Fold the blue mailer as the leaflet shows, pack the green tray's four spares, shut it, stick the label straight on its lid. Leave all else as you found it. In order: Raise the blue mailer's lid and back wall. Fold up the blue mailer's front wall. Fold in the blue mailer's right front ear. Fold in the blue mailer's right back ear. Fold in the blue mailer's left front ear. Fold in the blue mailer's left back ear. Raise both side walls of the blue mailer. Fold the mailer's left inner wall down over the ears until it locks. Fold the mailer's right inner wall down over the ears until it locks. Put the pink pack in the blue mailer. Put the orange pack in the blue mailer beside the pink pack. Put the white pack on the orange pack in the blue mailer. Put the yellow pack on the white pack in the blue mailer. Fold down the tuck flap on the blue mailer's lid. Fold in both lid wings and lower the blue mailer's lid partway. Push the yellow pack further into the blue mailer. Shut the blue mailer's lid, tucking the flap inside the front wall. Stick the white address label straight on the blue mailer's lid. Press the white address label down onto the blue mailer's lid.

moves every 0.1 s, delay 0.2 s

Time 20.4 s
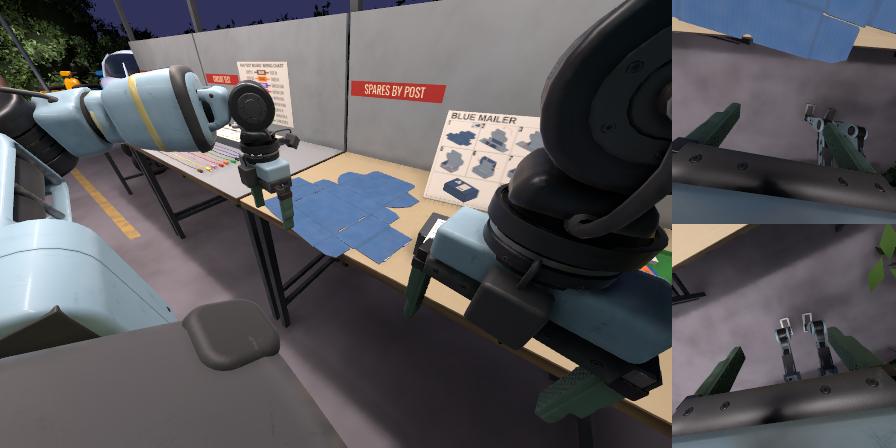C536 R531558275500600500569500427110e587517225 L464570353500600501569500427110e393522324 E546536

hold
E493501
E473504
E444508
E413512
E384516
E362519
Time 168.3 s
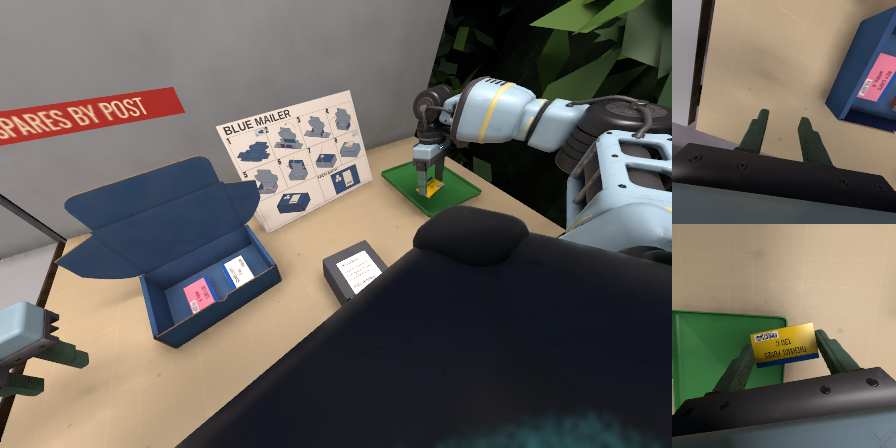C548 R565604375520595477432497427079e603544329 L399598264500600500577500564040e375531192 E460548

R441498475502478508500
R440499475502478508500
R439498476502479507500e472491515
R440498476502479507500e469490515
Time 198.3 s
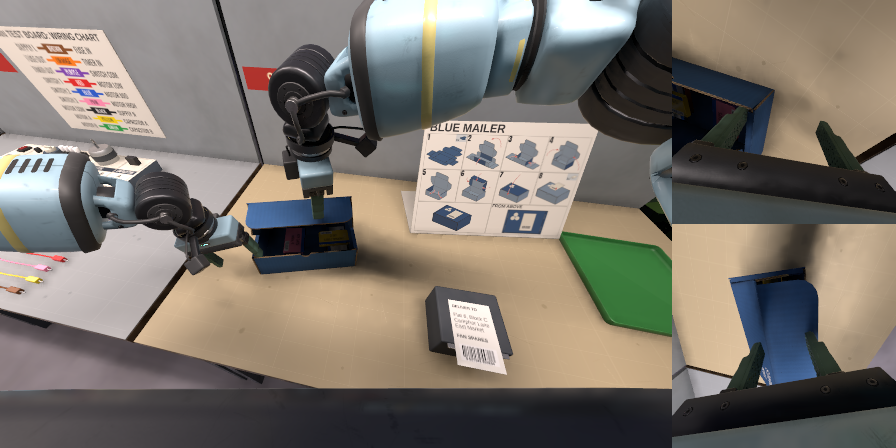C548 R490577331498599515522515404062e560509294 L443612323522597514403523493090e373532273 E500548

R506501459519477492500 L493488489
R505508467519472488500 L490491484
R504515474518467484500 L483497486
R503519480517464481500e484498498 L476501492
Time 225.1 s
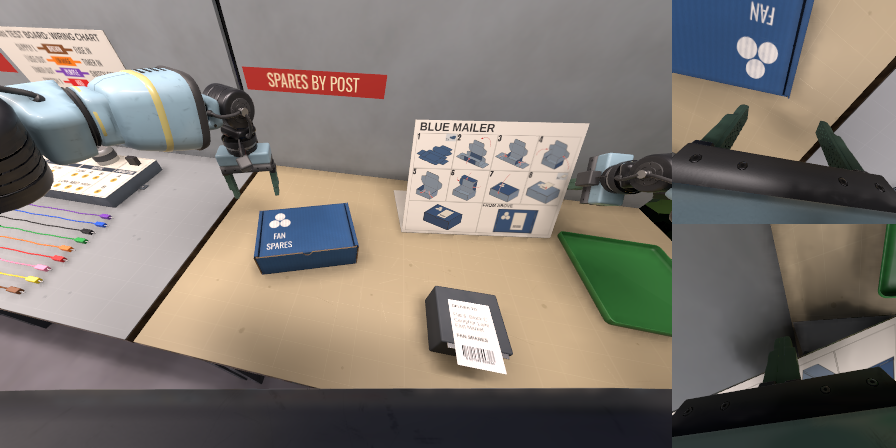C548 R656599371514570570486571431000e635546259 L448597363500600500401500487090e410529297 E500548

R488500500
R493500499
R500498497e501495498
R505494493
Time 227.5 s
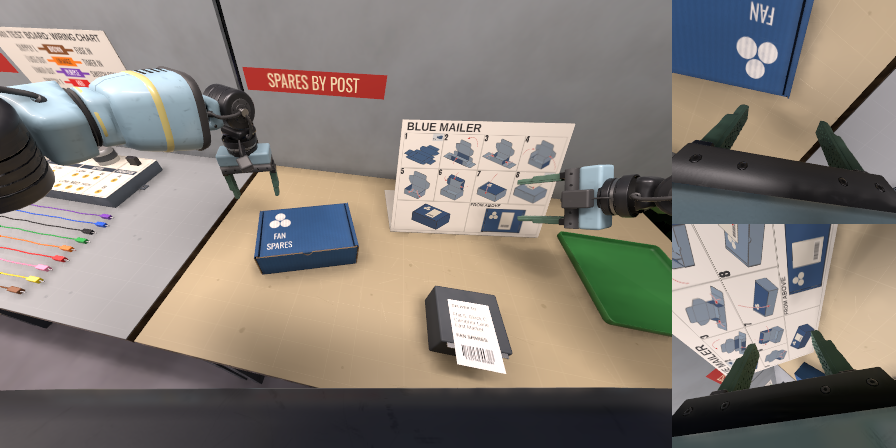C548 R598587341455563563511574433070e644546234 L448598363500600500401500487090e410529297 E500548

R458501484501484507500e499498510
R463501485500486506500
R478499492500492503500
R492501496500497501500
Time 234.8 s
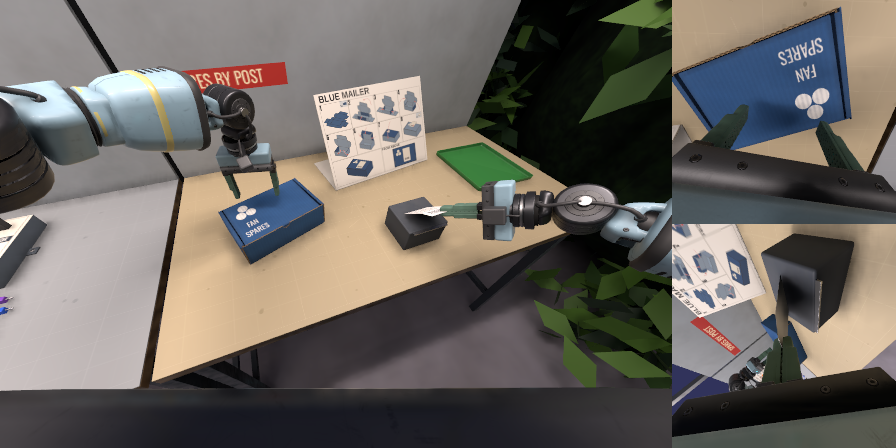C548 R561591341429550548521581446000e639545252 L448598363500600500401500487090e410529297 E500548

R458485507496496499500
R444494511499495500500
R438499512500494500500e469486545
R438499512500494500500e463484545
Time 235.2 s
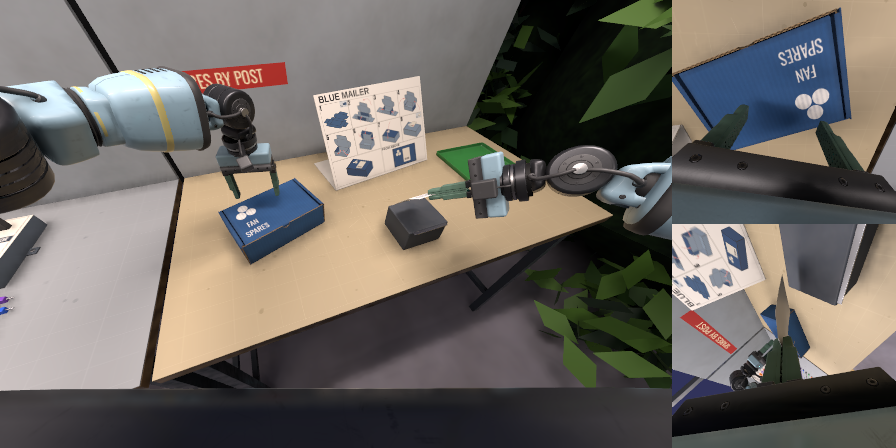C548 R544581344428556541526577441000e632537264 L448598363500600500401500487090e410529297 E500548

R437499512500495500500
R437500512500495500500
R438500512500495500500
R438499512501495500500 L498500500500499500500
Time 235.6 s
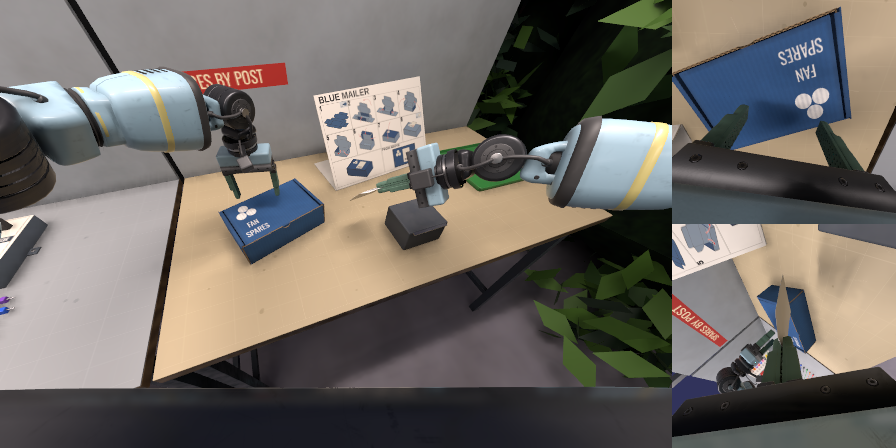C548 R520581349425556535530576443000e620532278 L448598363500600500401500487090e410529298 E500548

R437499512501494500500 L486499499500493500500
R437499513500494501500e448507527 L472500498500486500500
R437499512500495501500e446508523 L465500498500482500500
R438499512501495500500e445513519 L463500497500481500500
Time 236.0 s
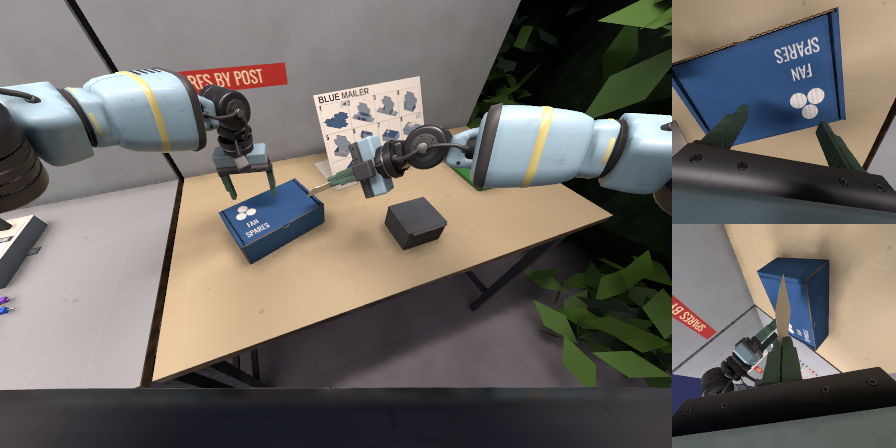C548 R493581354422556528535576446000e599532293 L444598363500600500402500480090e408529297 E500548

R444499512501495500500e447515514 L464498497500482500500
R451503512500495500500e448517510 L464500497500482500500
R462509516 L465500498500482501500
R471515519 L469500498500483501500
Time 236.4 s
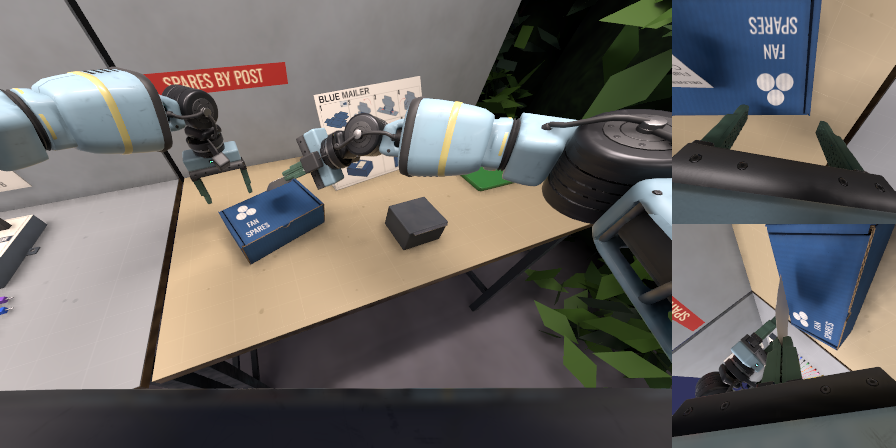C548 R468581359420556522539576449000e575537302 L428597362501600500411501454090e399528293 E500548

R485513513 L481501498499490500500
R496504505 L493500499500497500500
hold
hold
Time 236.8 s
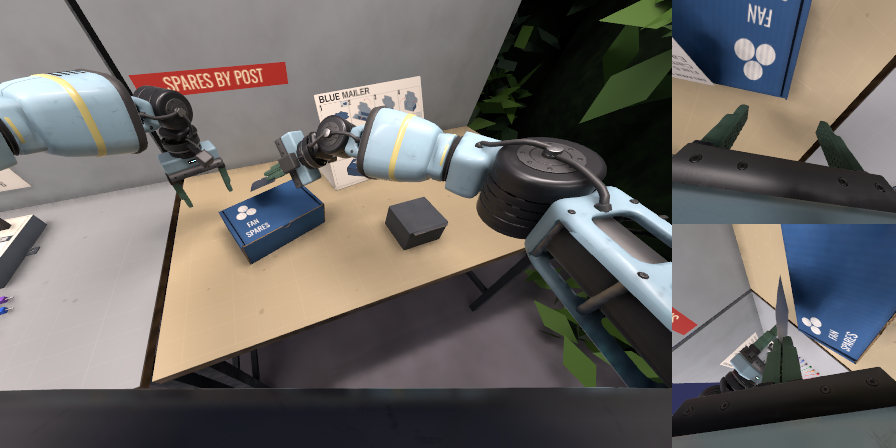C548 R458585365420556520540576449000e558545303 L417598361500600500422500438090e393528289 E500548

hold
hold
R501505500 L500500501500500500460
R502510499 L501500500500500500460
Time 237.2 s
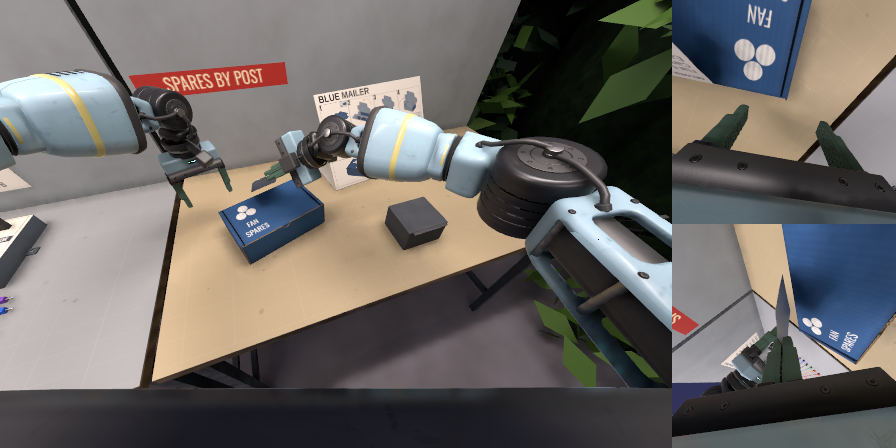C548 R458585365420556521540576450000e558545303 L417598361500600500422500438090e393528289 E500548

R503514496 L501500500500500500460
R504516494 L503500501500500500463
R506517493 L516499508501500499500
R507517492 L532498515503500499500
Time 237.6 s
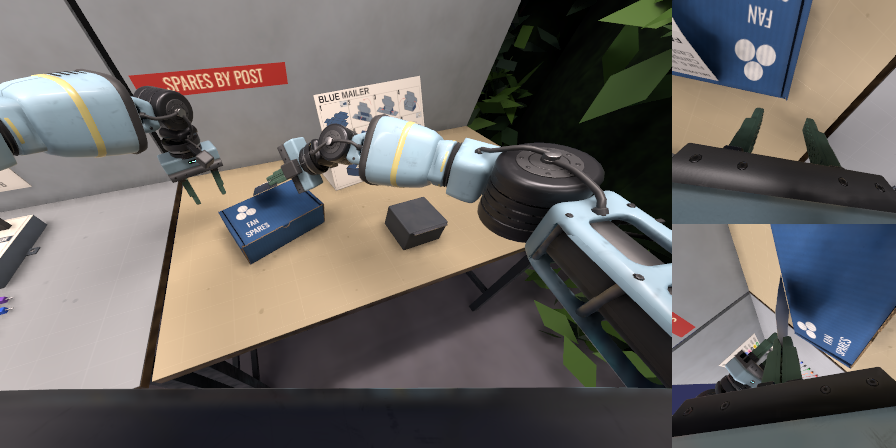C548 R459590364420556521540576450000e559547303 L418598361500600500422500438046e393528289 E500548

R508518492 L543497520504500498500
R507518492 L547497522505500498500
R506515493 L548497522505500498500
R503511494 L547499520504500498500
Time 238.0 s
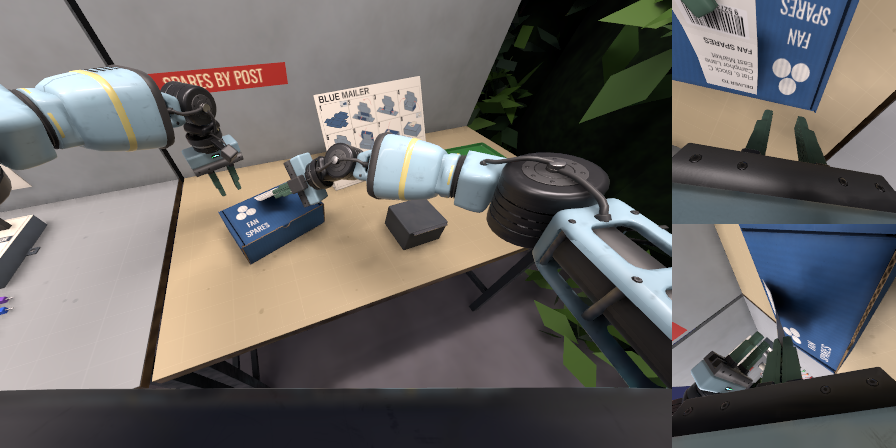C548 R461597361420556521540577449000e564550303 L432597368502600504422505438031e401529294 E500548

R502507497 L539505508503500499500
R501504499 L530511497503500499500
R501502500 L515508495
L504503498
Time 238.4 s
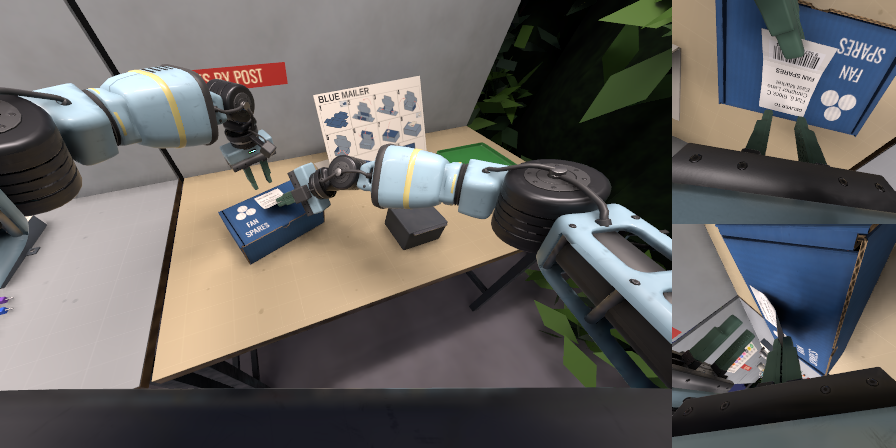C548 R463602359420556521540577450000e566552303 L450598373504599510422509438031e415531299 E500548

R500500500
L500500500
hold
hold
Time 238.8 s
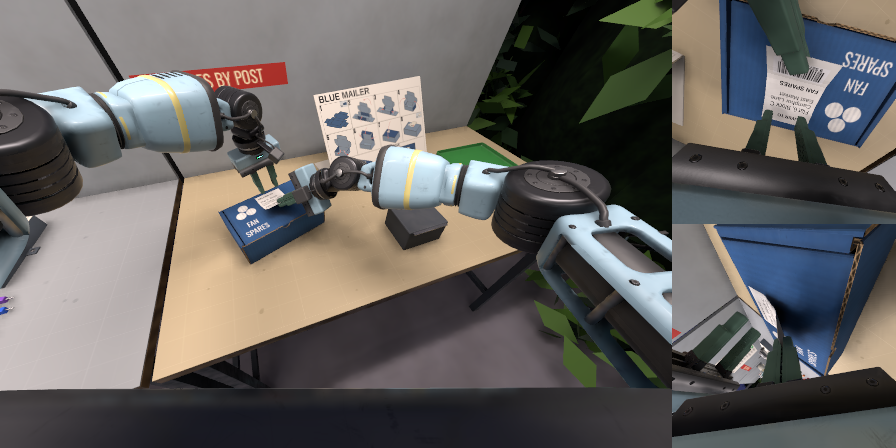C548 R463602359420556521540576450000e566553303 L453599372505599511422511438031e415531299 E500548

L500499499
hold
hold
hold
R502502499500499500500 L499502502
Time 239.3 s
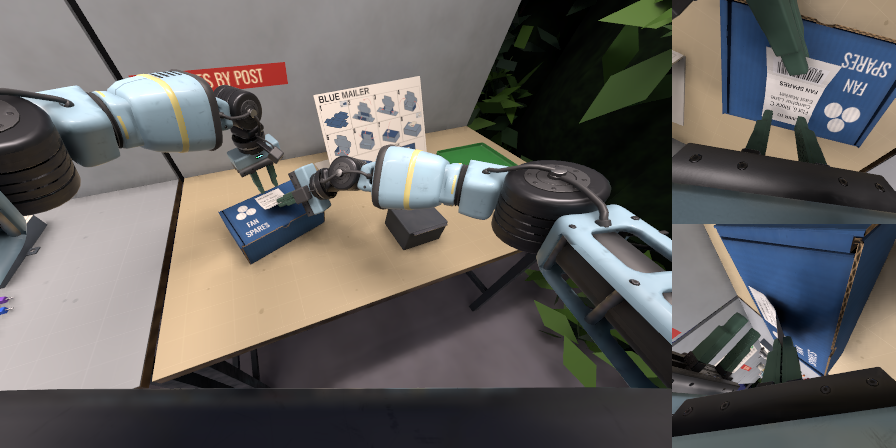C548 R463602359420556521540576450000e566553303 L453599372505599511422511438031e415531299 E500548

R504505499 L498504503
R505506499500499500500 L498508502
R504505499500498500500 L499511501e502503501
R503505499 L500513500e503502501
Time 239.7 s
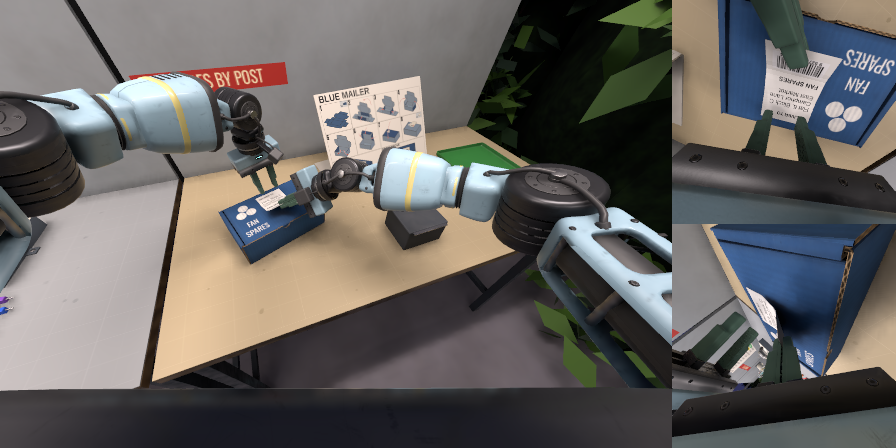C548 R464603358419556520541577450000e568554302 L452601373505599511422511438031e415532299 E500548

R501504500 L501512500e502505501
L501512500
L500511500
R500501500 L499508500
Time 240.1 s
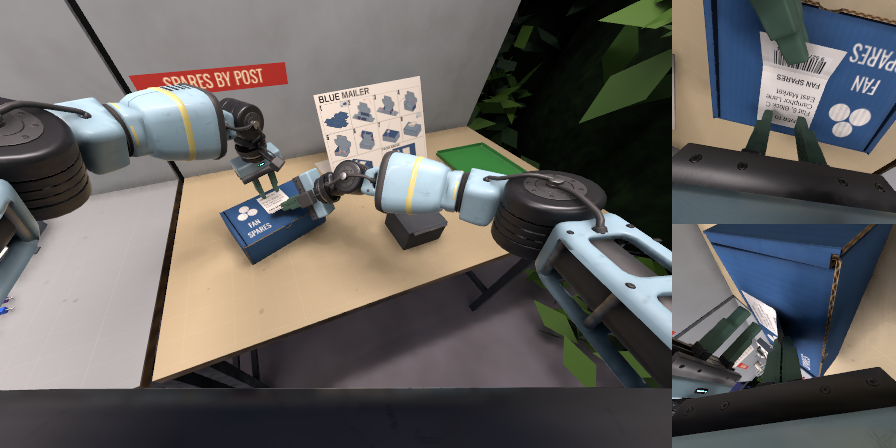C548 R465605358419556519541577451000e568556302 L452606373505599511422511438031e416534300 E500548

L500505500
L500504500
hold
L500504500
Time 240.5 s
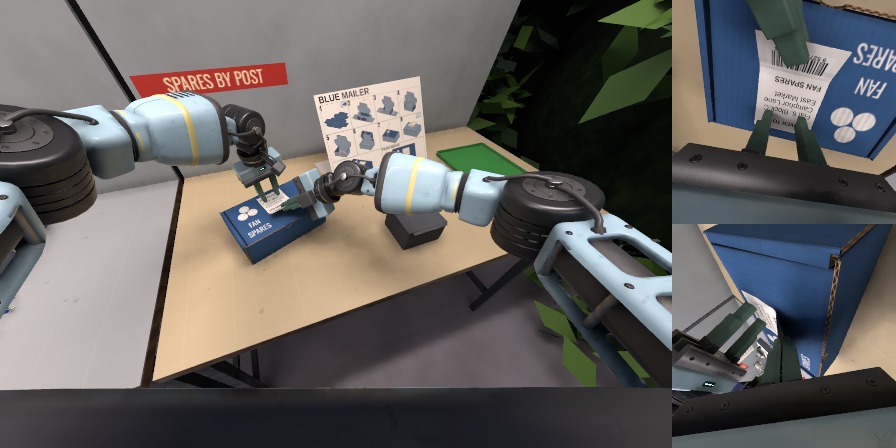C548 R465605359419556519541577451000e568556302 L452608373505599511422511438031e416536300 E500548

hold
R500500500500500500512
hold
hold
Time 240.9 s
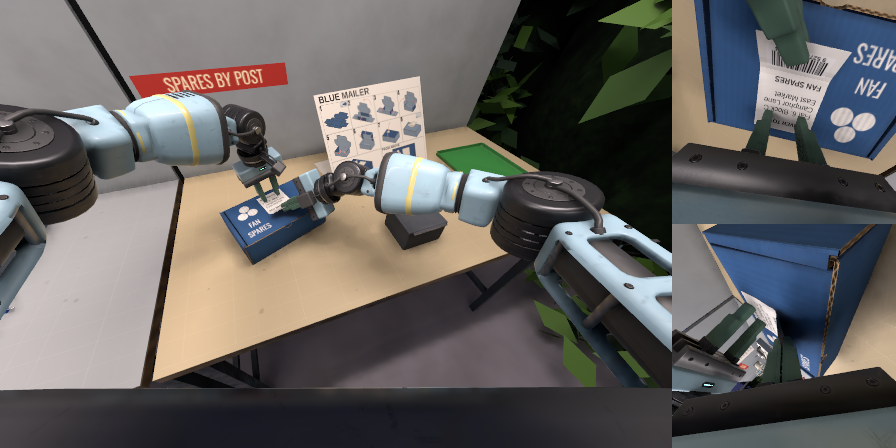C548 R465606359419556519541577451001e568556302 L452608373505599511422510438031e416536300 E500548

hold
R501499500
R501499501
R503498501
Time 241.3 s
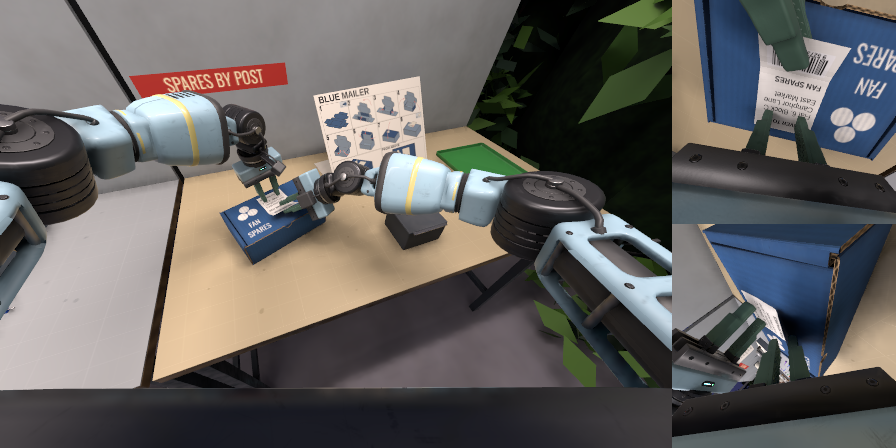C548 R465605358419556519541577451012e568556302 L452608373505599511422510438031e416536300 E500548

R506496499
R510493498
R516489497 L500500500
R522486496 L500496500
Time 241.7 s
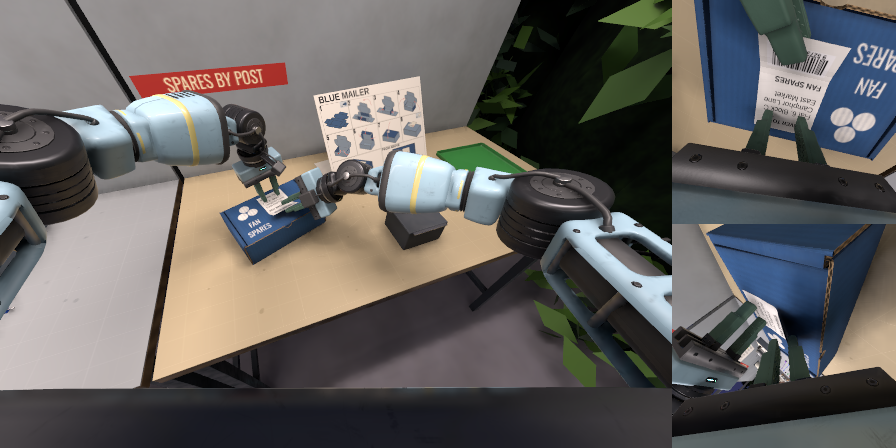C548 R467604358419556519541577451012e570555302 L452608373505599511422510438031e416536300 E500548

R529480494 L503492496
R535476494500500498500e532476494 L507489492
R537476506502500487500e517458495 L511493485
R537478519505501476500e495445498 L514499482
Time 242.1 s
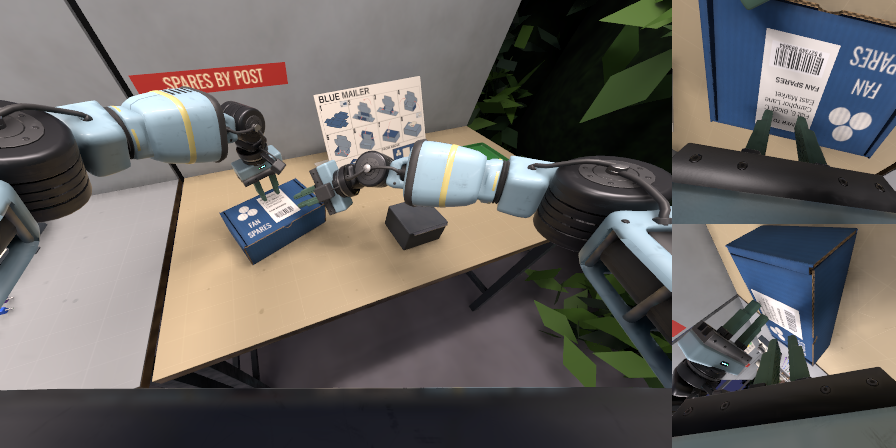C548 R478597355419556519541577451012e580550301 L453606372505599511422511438031e415534300 E500548

R536477526507502470500 L510506486
R538476528507502469500 L506511492
R539476528506502469500 L503513496
R537477527506502470500 L502512499
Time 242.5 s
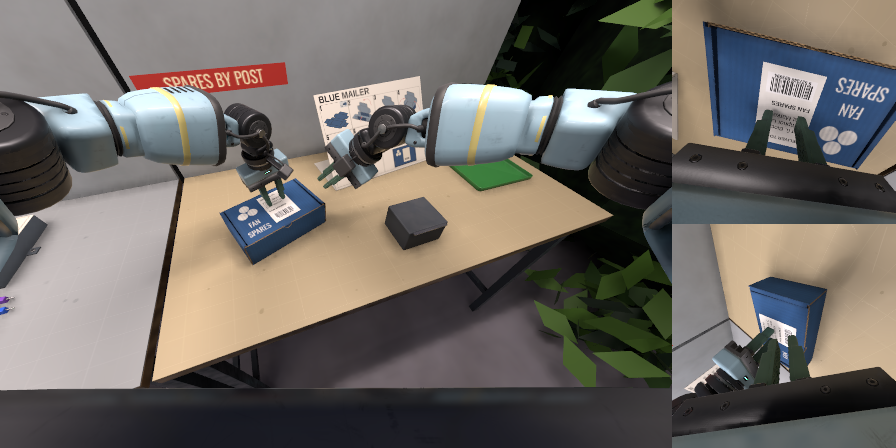C548 R494586363443578526564562455012e582529299 L458606366505599511422511438031e413531299 E500548

R523484517504502481500 L500507500
hold
R501501502500500498500 L501502500
L501495499
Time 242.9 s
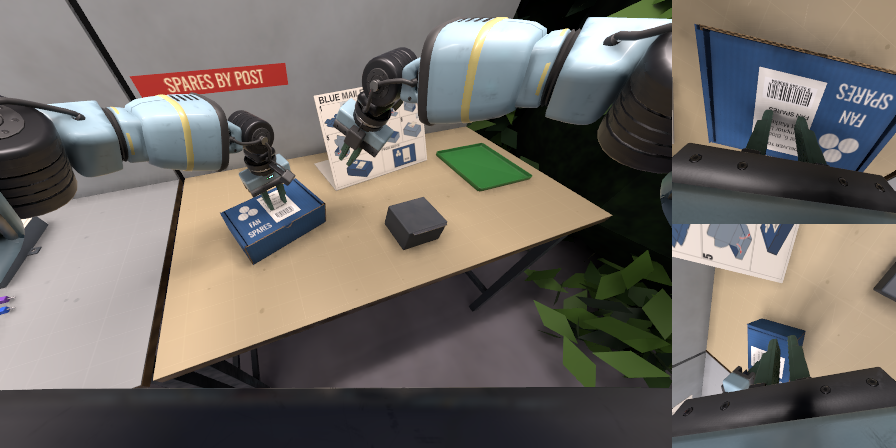C548 R506578372472590532580540456012e572517298 L459608366505599511422511438030e414532300 E500548

L503488496
L506484493
L511489486
L514496483
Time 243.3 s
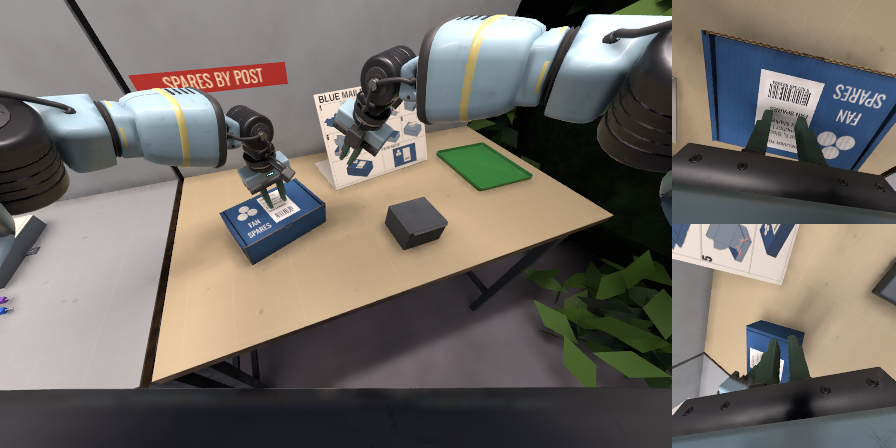C548 R506578372473591532581540457012e572517297 L459605364505599511422510438031e413530298 E500548

L511507487
L506514493
L502516497
L501513499
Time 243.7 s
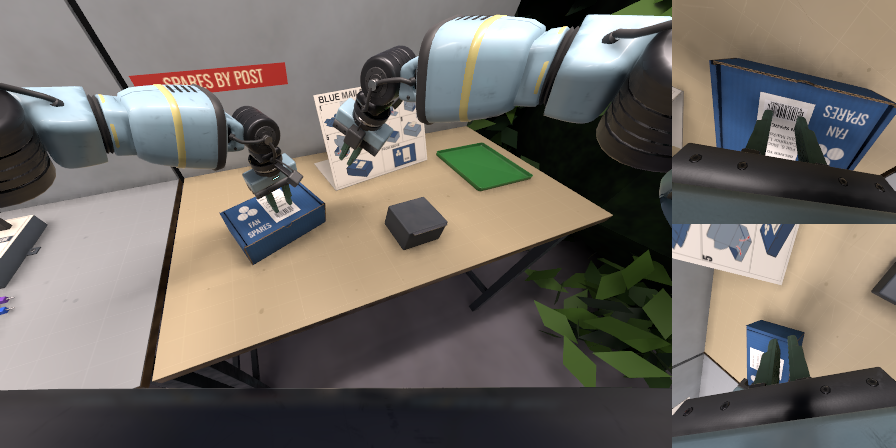C548 R506578372473591532581540457012e571517298 L464605358505599511422511438031e412527298 E500548

L500509500
L500507500
hold
hold
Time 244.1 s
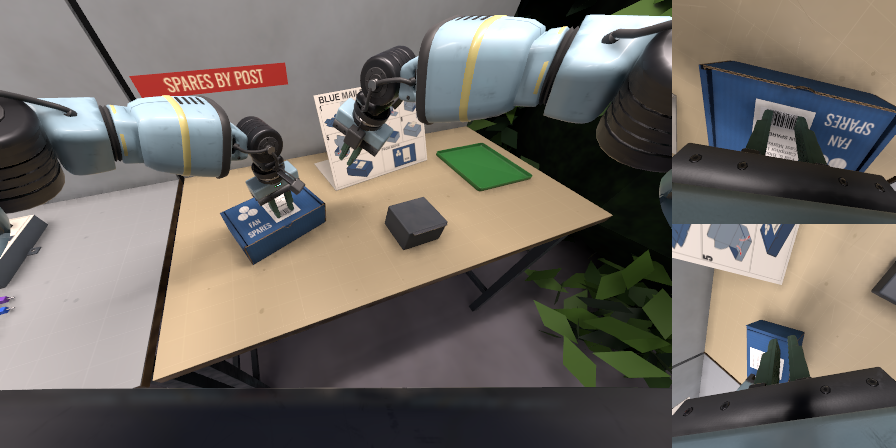C548 R506578372473591532581540457012e571517298 L464608358505599511422511438031e412529299 E500548

hold
L500495500500500500539e501493499
L498483499
L492473495500503500500
L482471489499506500500
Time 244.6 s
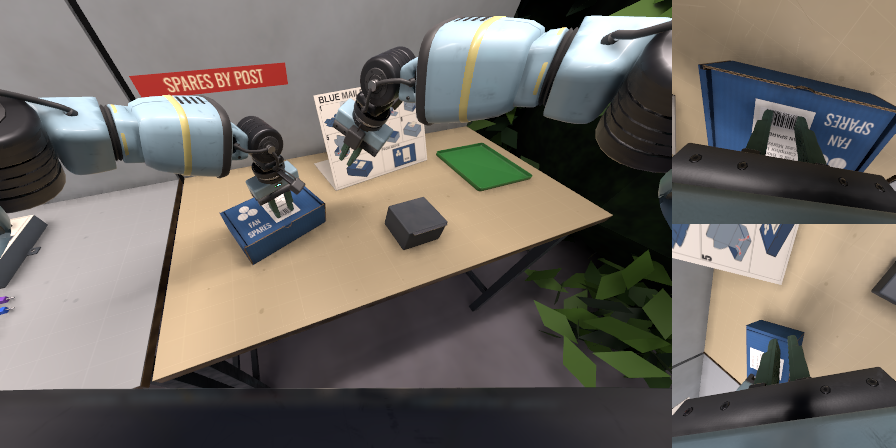C548 R506579372473591532581540457012e571517298 L464608358504599510422510438031e413528298 E500548

L468473481498511501500
L457475475497516502500
L452476472496518502500
L451476471496518502500
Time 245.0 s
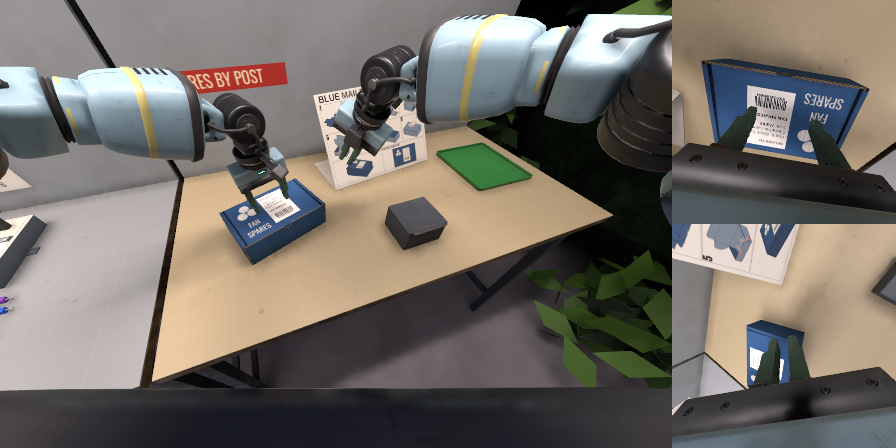C548 R506578372473591532581540457012e571517297 L457596353504599509417509445070e404521293 E500548

L455478473496517503500
L459480476496515503500e471494474
L463482479497513502500e475495475
L468484481497512501500e479497478
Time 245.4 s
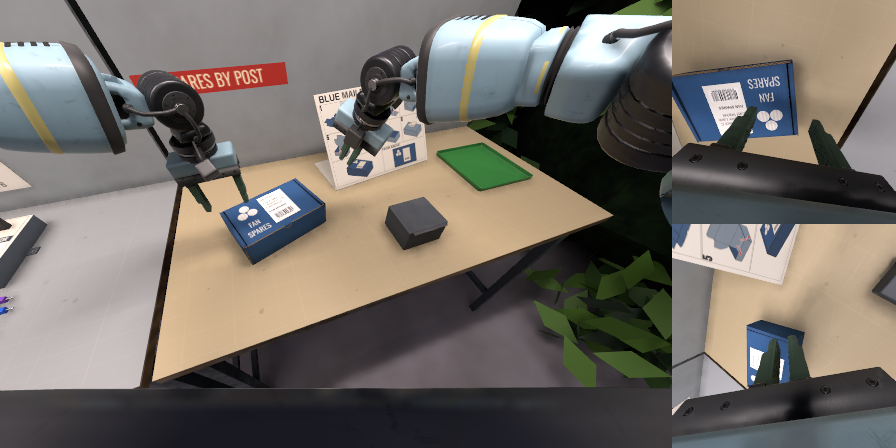C548 R506578372473591532581540457012e572517298 L436586341502600504405503469070e386518281 E500548

L481491488498508501500
L494497497
hold
hold
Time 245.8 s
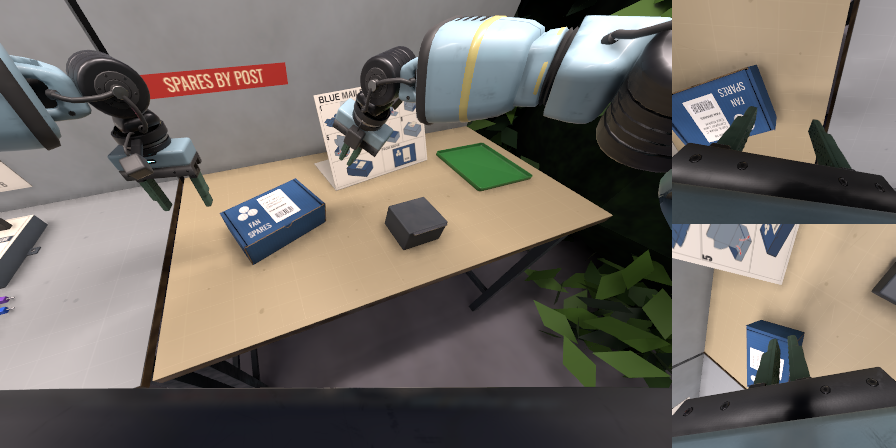C548 R506578372473591532581540457012e572517298 L424580334501600501401501485070e378517272 E500548

L500500500
hold
hold
hold
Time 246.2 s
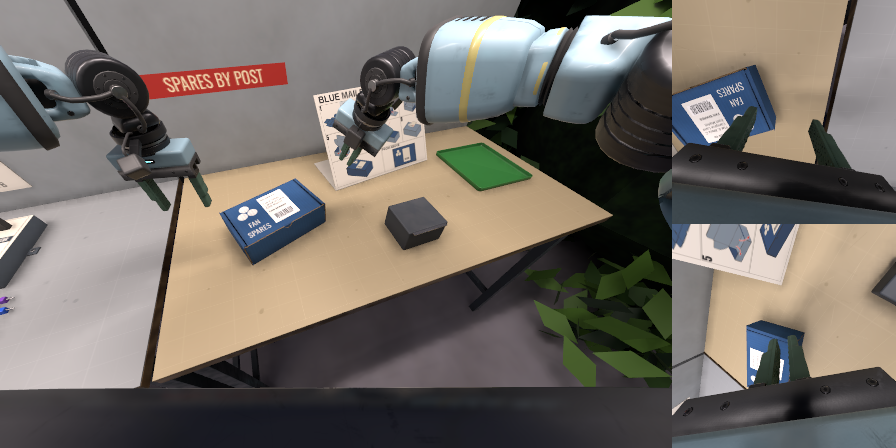C548 R506579372473591532581540457012e571517298 L423580334500600500401500485070e377517272 E500548

hold
hold
hold
hold
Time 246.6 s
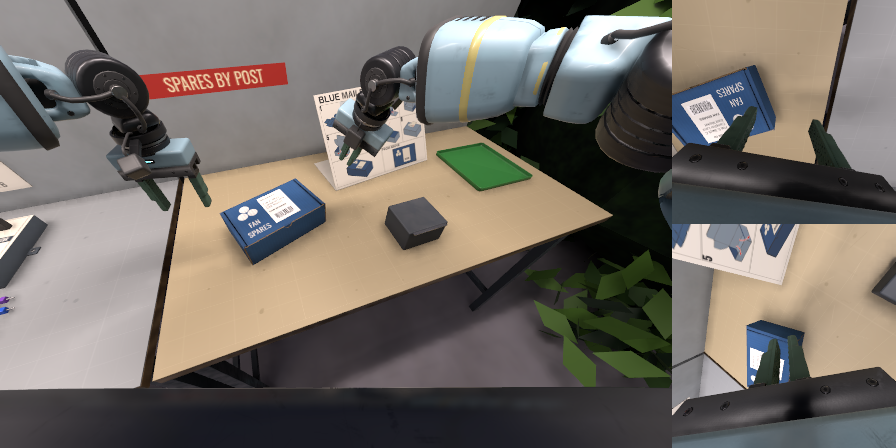C548 R506579372473591532581540457012e571517298 L423580334500600500401500485070e377517272 E500548

hold
hold
hold
hold
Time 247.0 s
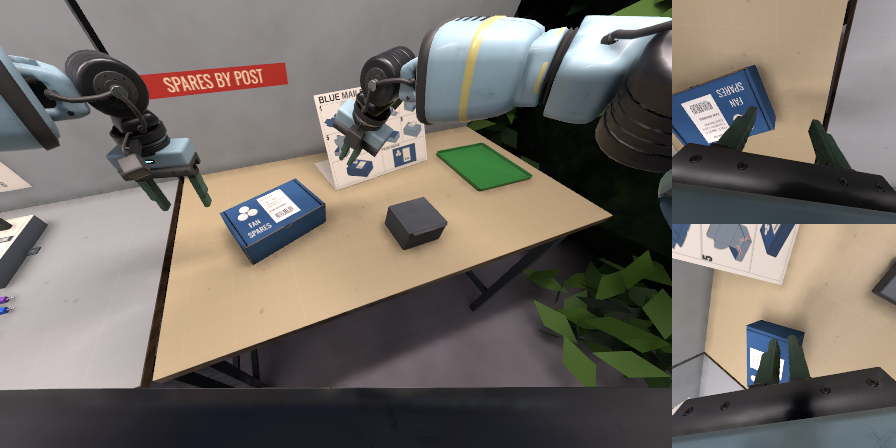C548 R506579372473591532581540457012e571517298 L423580334500600500401500485070e377517272 E500548

done
